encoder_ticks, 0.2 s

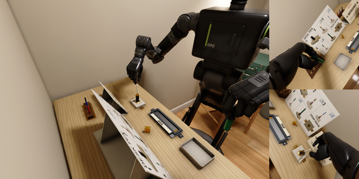R joints 0 38 10 134 45 -91 7, 356 -295 173, 0 0 -100, 96 28 0, 12, tips 15 28 125, 15 65 125, 6 44 75, -10 40 66, -21 39 59. L joints 76 58 -58 112 81 -75 14, 462 211 325, 0 0 -100, -81 59 0, 6, tips 16 -36 124, 24 -57 125, 6 -55 125, -11 -43 56, -22 -42 51. Torso joints 368. Base. Camera 874 251 633, -55 -61 -57, -73 69 -3
2043,2483,2158,3568,2564,1016,2126,12,15,28,125,15,65,125,6,44,75,-10,40,66,-21,39,59,2912,2711,1385,3319,2967,1194,2213,6,16,-36,124,24,-57,125,6,-55,125,-11,-43,56,-22,-42,51,368,0,0,2048

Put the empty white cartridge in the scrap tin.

2000,2462,2153,3550,2532,1066,2094,11,14,28,124,15,66,125,6,44,75,-10,40,66,-21,39,59,2913,2711,1386,3319,2967,1192,2213,0,17,-49,119,22,-48,122,6,-51,124,-11,-43,56,-21,-41,52,367,0,0,2048
